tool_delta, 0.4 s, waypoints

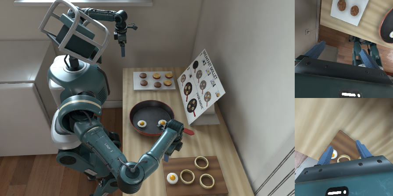R 145 980 608, 1 100 1, 56 -2 83, 72. L -130 786 1221, 0 100 0, 17 0 -99, 110. Base. Camera 1068, 2 70 71, 100 -3 0

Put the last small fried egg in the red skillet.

R443430519500500495500 L500500500 B500500500
